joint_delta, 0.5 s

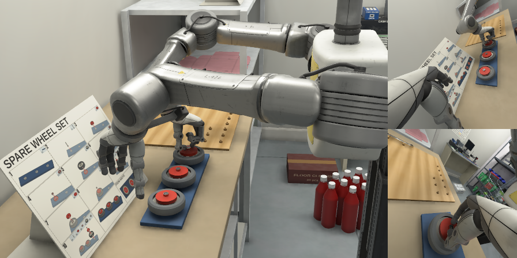R joints 95 27 -100 83 -64 99 21, 489 -39 64, 0 1 -100, -67 -74 -1, 5, tips 17 36 122, 19 66 124, 7 47 78, -11 44 71. L joints 63 111 -58 121 123 -50 -23, 501 444 231, 0 0 -100, -71 70 0, 104, tips 9 10 133, 25 -112 135, 6 -113 135, -11 -113 131. Torso joints 658. Base. Camera 186 1227 708, 20 -89 -41, -98 -20 -4

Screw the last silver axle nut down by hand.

R583490482690225460111501t499500500i500500500m500500501 L501500501500500498501500 T499 B500500500
